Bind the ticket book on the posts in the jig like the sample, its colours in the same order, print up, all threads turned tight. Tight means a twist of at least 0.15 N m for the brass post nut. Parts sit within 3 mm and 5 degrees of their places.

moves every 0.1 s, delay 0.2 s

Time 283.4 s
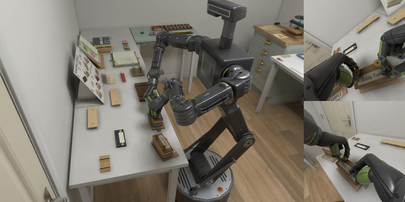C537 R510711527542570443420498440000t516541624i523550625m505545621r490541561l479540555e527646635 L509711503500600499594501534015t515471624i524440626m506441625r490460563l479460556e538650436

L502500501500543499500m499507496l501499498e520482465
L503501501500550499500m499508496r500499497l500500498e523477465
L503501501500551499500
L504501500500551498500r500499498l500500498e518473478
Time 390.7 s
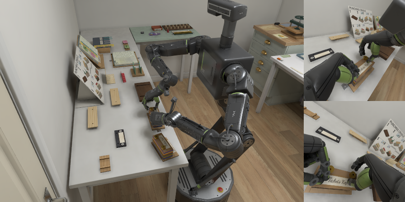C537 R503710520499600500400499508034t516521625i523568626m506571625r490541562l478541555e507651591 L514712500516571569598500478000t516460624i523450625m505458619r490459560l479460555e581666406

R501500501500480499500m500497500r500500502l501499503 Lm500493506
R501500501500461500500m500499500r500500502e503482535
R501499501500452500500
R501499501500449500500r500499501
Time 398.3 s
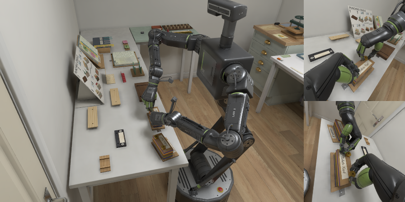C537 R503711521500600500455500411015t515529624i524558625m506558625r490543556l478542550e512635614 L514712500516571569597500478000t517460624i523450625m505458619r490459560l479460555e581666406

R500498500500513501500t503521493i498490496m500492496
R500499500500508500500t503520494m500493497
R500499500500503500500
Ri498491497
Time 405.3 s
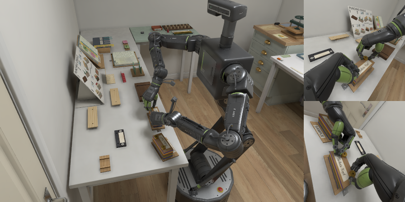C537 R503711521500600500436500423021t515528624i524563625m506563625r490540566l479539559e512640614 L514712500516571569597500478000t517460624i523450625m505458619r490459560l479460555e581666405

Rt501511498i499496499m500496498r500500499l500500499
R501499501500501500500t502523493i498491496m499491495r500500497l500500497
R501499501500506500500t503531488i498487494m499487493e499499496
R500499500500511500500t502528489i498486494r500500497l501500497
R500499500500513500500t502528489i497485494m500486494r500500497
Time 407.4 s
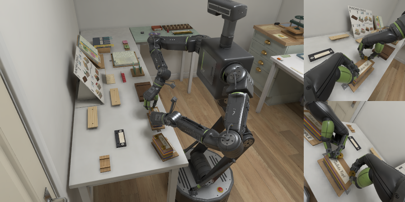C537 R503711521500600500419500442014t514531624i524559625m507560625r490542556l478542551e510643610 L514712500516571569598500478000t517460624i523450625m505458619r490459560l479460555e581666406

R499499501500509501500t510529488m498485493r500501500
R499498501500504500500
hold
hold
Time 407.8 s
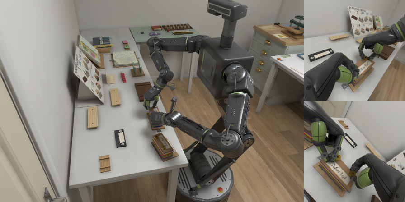C537 R503711521500600500411500455014t512531624i524559625m506559625r490542556l478542551e510645606 L515712500516571569597500478000t517460624i523450625m505458619r490459560l479460555e581666406

R500499500500506500500t511530487m500488493
R499499501500512500500e497502490
R499498501500514500500
R499498500500514500500t513530488i497485494m501489495
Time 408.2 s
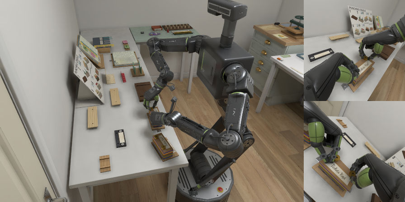C537 R503711521500600500408500460013t511531624i524559625m505558624r490543556l478542551e509646606 L514712500516571569597500478000t517460624i523450625m505458619r490459560l479460555e581666406

R500499499500509500500
Ri496483493m501494497
hold
R501498497
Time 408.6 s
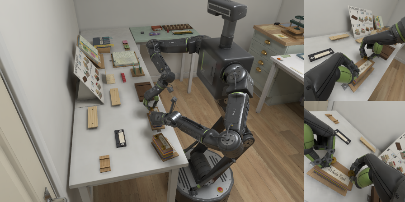C537 R503711522500600500403500475012t513531624i525560625m506555623r490543556l478542551e508647602 L514712500516571569598500478000t517460624i523450625m505458619r490459560l479460555e581666406

Rt509522492i497487495m500495498
Rt503508498i499495498m500498499
Rt500499500i501501500m500501500
Rt500497500i501503500m500503500
Rt501496500i500505500m500505500
Rt503494500i500508500m500512501r500499502l500499504
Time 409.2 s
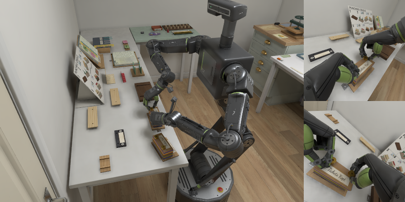C537 R503711522500600500403500475016t512529624i524561625m506556623r490543556l478542551e508647601 L514712500516571569598500478000t517460624i523450625m505458619r490459560l479460555e581666405

Rt503495500i499506500m500513502r500498506l500499503
Rt502498500m500508501r500499504l501498505
Rt501501500m500502501l500500503
Rr500500502l500501503 Lm500492506
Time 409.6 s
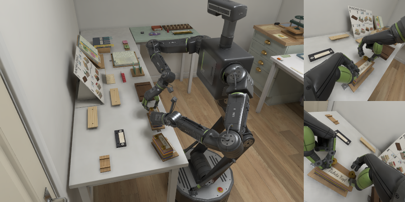C537 R503710521500600500403500475032t514522624i524569625m506569625r490541560l478541554e508647601 L514712500516571569597500478000t517460624i523450625m505458619r490459560l479460555e581666406

Rl500500502
Rr500500502l500500502
Rr500500502
Rr500500502l501500501
Rr500500502
R501500501
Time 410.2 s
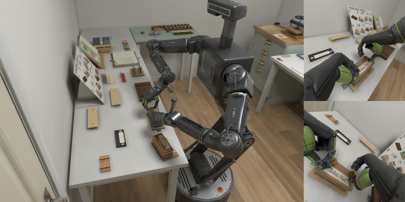C537 R503710521500600500403500475031t515524624i524570625m506570625r490541564l478540558e508647601 L514712500516571569597500478000t517460624i523450625m505458619r490459560l479460555e581666406

Rr500499501l500499501
Rr500499501
R500500500
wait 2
R501495501 L503500501
R501491501 L502488501
R500485501 L501480502m501494505
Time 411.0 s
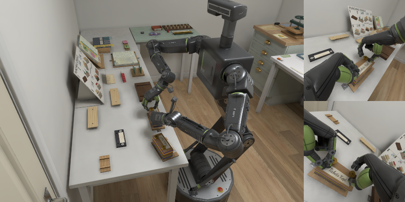C537 R503711521500600500403500475031t515524624i524570625m506570625r490540566l479539560e508648601 L514712500516571569597500478000t517460624i523450625m505458619r490459560l479460555e581666406

R501481501e498487500 L500477501
R502479501 L501478501
R502481501 L501481501
R501489501 L501488502
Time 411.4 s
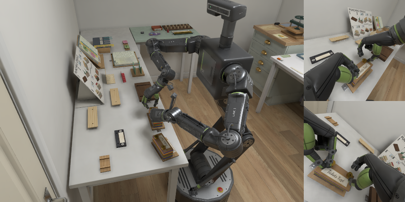C537 R503705521500600500403500475031t515524624i524570625m506570625r490540566l479539560e508644601 L514705500517571568597499478000t516459624i523450625m506451624r490459560l479460555e581663405

R500496501 L501496501
hold
Lm500501500
hold
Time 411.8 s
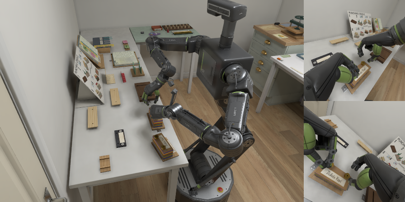C537 R503700521500600500403500475031t515524624i524570625m506570625r490540566l479539560e508641602 L515700500517571568597499477000t516459624i523450625m506451624r490459560l479460555e580662404

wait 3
L501500501
hold
L501500501
hold
hold
R504499503499496500500t500504500i500496500m500496500
R506498505497493499500i500498500m500498500l500500499 L500499501499500500500m500499500
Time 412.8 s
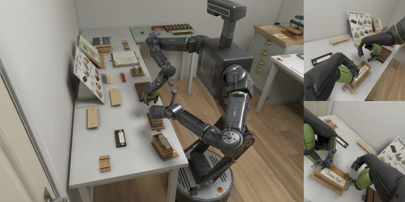C537 R503700521500600500403500475031t515524624i524570625m506570625r490540566l479539560e508641602 L515700500517571569597499477000t516459624i523450625m506452624r490459560l479460555e580662404

R507498507492491497500i500496500m500496500l501500500 L500499502496500501500t500498499i500500499m500498500r500500502l500500501
R506498508487491495500t500504500i500495500m500495500 L499499503492501502500t500503500i501493501m500493501l500500502
R506499508485492494500 L498498505488501503500t500507501i500491500m501489501l500500503
R505499507485493493500t500503500i500495500m500495500e519503538 L497499505484502504500r500500502
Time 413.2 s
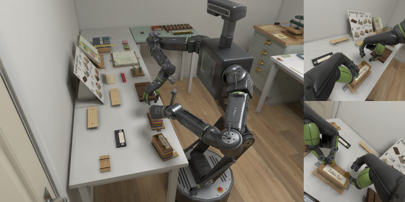C537 R505700522502600494406500467025t515527624i524567625m506567625r490540566l479539559e510642608 L514701500517573567597499477000t516459624i524449625m506451624r490459561l479460555e580662404

R504499507485493493500t500503500i500495500m500495500 L497499504483502504500t499508500i500492499m500491500l500500502
R504499506485493493500t500503500i500495500m500495500 L497499504483501504500t499505500i500495500r500500502
R505499506485493492500t500504500i500495500m500495500 L497499504483501505500t499508500i500492500m500492500r500500502l500501501
R505499505486493491500t500504500i500495500m500495500 L497499504484502505500t500505500m500495500
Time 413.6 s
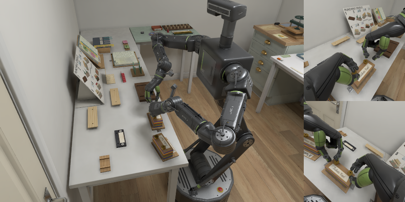C537 R507700524513596474410500456015t515531624i524560625m506560626r490540566l479539560e518644625 L513701501514586550597499475012t516467624i524440625m507440625r490459563l478460558e573661407

R505499505486493491500t500504500i500494500m500495500 L498499504484502504500t500506500i500494500m500494500r500500502
R505500505486493490500t500504500i500495500m500495500 L497499504483502504500t500504500l501501501
R505501505486493490500t499504500 L497500504483502505500
R504502504487494491500t499504500e503488505 L497500504484502505500
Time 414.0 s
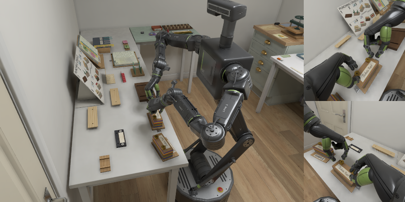C537 R509699526528585456415500447003t516536624i524554626m506554626r490540566l479539560e527644635 L511702502509596527596499473027t515474624i524432625m506432625r490459566l478461559e563661412

R502508503491497494500t500504500 L498500503487502504500
R500513501495499497500t500501499i500499499m500499499 L498500502490501503500
R502510499t501505498i499496498m500497498r500500499l500500499
Rt501509497i499495498m500495497r500500497l500500497 L501499500499500501500
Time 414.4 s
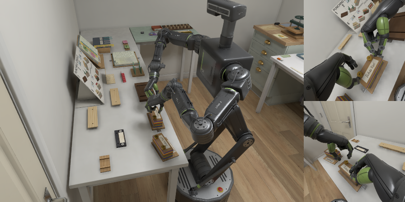C537 R510701528541572444420500440000t515540624i524551626m506551626r490540566l479539560e529641638 L509702503502600504595500470032t515476624i524430625m506430625r490459567l479461560e554660420

Rt501507498i499496499m500496498
R502499499t500503500i499499500m500499500r500500497l500500497
Rt500502499r500500497l500500498
Rr500501498l500501498
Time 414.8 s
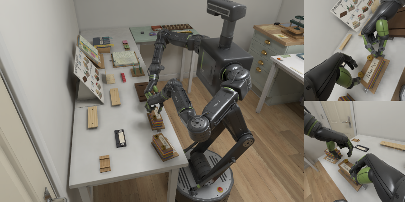C537 R511704528542571443420500440000t515542624i524550625m506549625r490540564l479539557e529642638 L509702503500600500595500470032t515476624i524430625m506430625r490459567l479461560e552659421

Ri500498499m500498499
Rr499501499
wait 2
R502499499 L501499499
R503499498 L501499498
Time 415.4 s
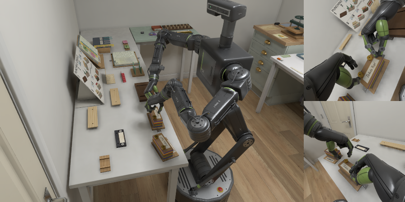C537 R511704528542571444420500440000t515541624i524550625m506550625r490541560l479540555e529642638 L509702503500600500595500470032t515476624i524430625m506430625r490459567l479461560e552659421

hold
hold
hold
R499506496500499500500
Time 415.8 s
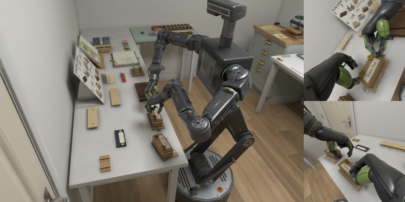C537 R511704527542571444420500440000t515541624i524550625m506550625r490541560l479540555e529643638 L509702503500600500595500470032t515476624i524430625m506430625r490459567l479461560e553659421

R497512494
R498513495
R500509498
R501507499
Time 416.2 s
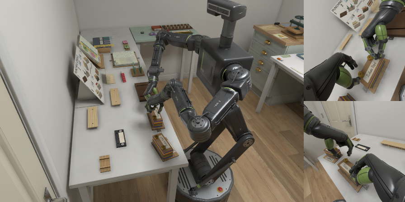C537 R510707526543571444421500439000t515541624i524550625m506550625r490541560l479540555e527644636 L509702503500600500595500470032t515476624i524430625m506430625r490459567l479461560e553659421

R502506500500500500500
R501507500
R500509499
R501513500
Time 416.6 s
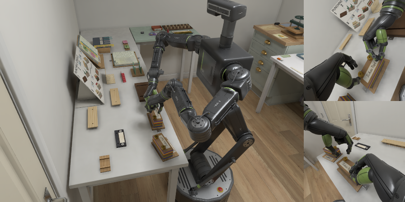C537 R510710526543571444421500439000t515540624i524550625m506548624r490541560l479540555e526646635 L509702503500600500595500470032t515476624i524430625m506430625r490459567l479461560e553659421

R501516500501500499500
R501517501
Rt500505499
R502515501
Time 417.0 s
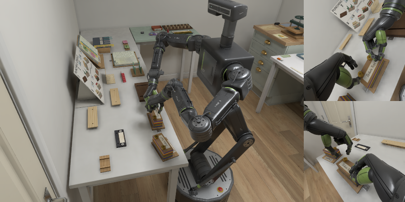C537 R510711525542570442420497440000t516539624i524549625m506544622r490541560l479540555e526646634 L509702503500600500595500470032t515476624i524430625m506430625r490459567l479461560e553659421

Rm500506504
hold
hold
Rt500504499
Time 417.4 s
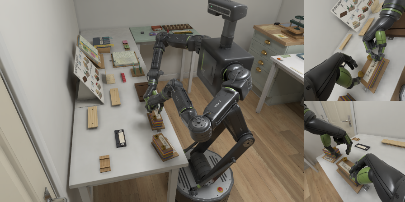C537 R509711525542570442420498440000t516539624i524549625m505541619r490541560l479540555e525646634 L509702503500600500595500470032t515476624i524430625m506430625r490459567l479461560e553659421

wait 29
Rm500510507
hold
hold
hold
hold
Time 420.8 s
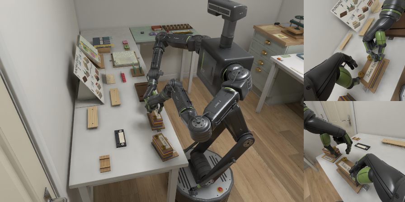C537 R509712525542570443420499440000t517540624i524550625m505540617r490541560l479540555e525646633 L509702503500600500595500470032t515476624i524430625m506430625r490459567l479461560e553659421

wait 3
L500505500e500499500
L499511500
L499514499
L499514499500501500500
L500511499
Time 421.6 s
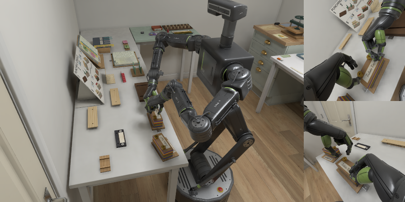C537 R509712525542570443420499440000t517540624i524550625m505540617r490541560l479540555e525646633 L509705503500600500595500470032t515476624i524430625m506430625r490459567l479461560e553660421

L500509500t500499500
L500507500t500494499i500502500m500502500r500500499l500499499
L500505500t500498500
Lt500496500
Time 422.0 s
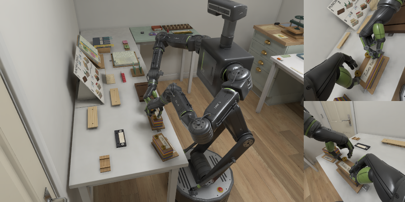C537 R509712525542570443420499440000t517540624i524550625m505540616r490541560l479540555e525646633 L509710503500600500595500469032t515476624i524430625m506430625r490459567l479461560e554662421

Lt500501500l500500501
hold
Lt500502500
hold
hold
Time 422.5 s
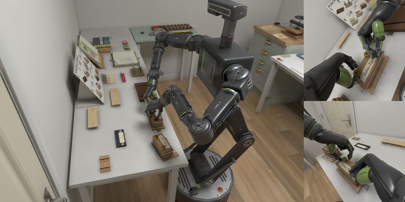C537 R509712525542570443420499440000t517540624i524550625m505540616r490541560l479540555e525646633 L508711503500600500595500469028t515475624i524432625m506432625r490459566l479461560e554663421

hold
hold
Rt500503498 L500500500
hold
hold
Rt500503499 L500499500
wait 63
L501500500
L502500500
hold
hold
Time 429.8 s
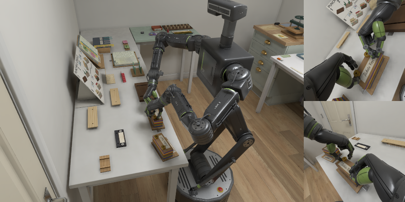C537 R509712525542570443420499440000t517540624i524550625m505539616r490541560l479540555e525646633 L508711503500600500595500469028t515475624i524432625m506432625r490459566l479461560e554663421

hold
hold
hold
hold
L501499500
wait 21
Lt500499500m500501500
Lt500495500i500504500m500505500
hold
Lt500496500i500504500m500505500
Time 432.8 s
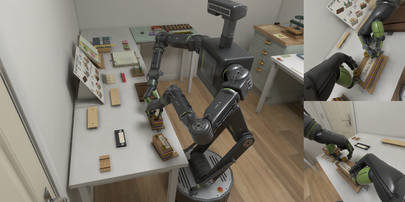C537 R509712525543570443420499439000t517540624i524550625m505539616r490541560l479540555e525646633 L509711503500600500595500469027t515474624i524432625m506432625r490459566l479461560e554663421

Lt500501500i500504500m500505500
Li500504500m500505500
Li500505500m500500499
Li500505500m500499500
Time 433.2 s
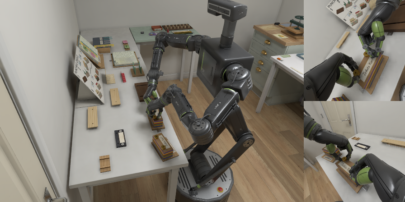C537 R509712525543570443420499440000t517540624i524550625m505539616r490541560l479540555e525646633 L509711503500600500595500469019t515473624i524438625m506439626r490459566l479461560e554663421

L501500500500501500500i500505500m500499500
L501499500500506500500t501489497i499504498m500506498l500500499
L501499499500511500500t502481495i498507497m499509497r500500497l500500497
L500499499500513500500t501484496l501500497
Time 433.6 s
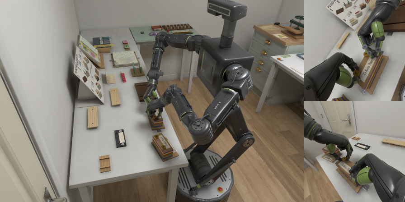C537 R509712525543570443420499439000t517540624i524550625m505539616r490541560l479540555e525646633 L509711503500600500594500467018t515473624i524441626m506438625r490459566l479461560e554663421

L500499500500512500500t501483495i498509497m499508497r500500497
L500499500500508500500t501480494i498511496m500509496r499500497l501500498
Lt500480493l500500498
Lr500500497l500500498
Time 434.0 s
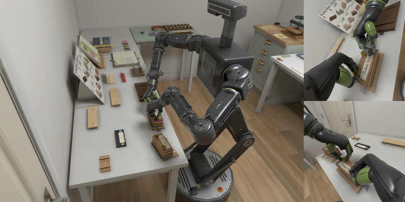C537 R509712525542570443420499440000t517540624i524550625m505539616r490541560l479540555e525646633 L509711503500600500587500451015t516470624i523441625m505440625r491459562l479461557e556661419

Lr500499497l500500498
L500499500500501500500l500499498
L500499500500506500500
L500499500500511500500t499480493i498510496r500499498l500499498e500491496
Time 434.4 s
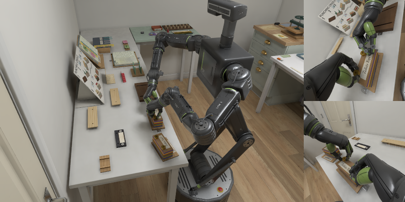C537 R509712525542570443420499440000t517540624i524550625m505539616r490541560l479540555e525646633 L509711503500600500587500450014t516470624i524441625m506440625r490459559l479460554e556660418

L501499500500514500500
Rt499503499 L501499500500513500500t499479493i498511496m500509496l500499498
L500499501500508500500t498476491i498513495m500511495r500499499
Lt498473490i498515494m500512494
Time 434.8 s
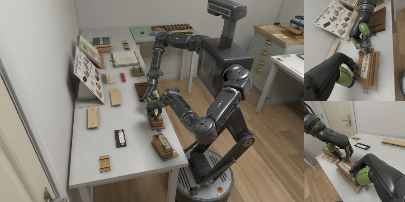C537 R509712525543570443420499440000t517540624i524550625m505539616r490541560l479540555e525646633 L509711503500600500578500437014t517470624i523441625m506441625r490458557l478459552e556658417

Lt498472489m499512494
hold
L501499500500502500500t497472489i497513495
L501499500500507500500
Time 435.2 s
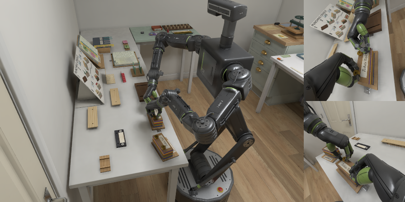C537 R509712525542570443420499440000t517540623i524550625m505539616r490541560l479540555e525646633 L509711503500600500575500434013t517469624i525443625m505441625r490457556l478458551e556657416

L500499500500511500500
L500499501500514500500
L501499501500514499500
Lt495473489m501513494
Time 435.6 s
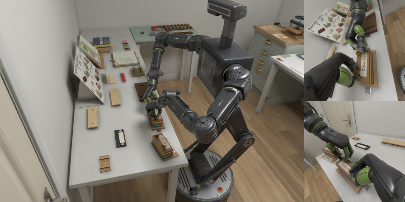C537 R509712525542570443420499440000t517540624i524550625m505539616r490541560l479540555e525646633 L509711503500600500567500426012t518469624i525442625m505441625r490457556l478458551e556656416

L499500500500503500500
Lt495473489i497510496m500514493
hold
L500499499500501500500
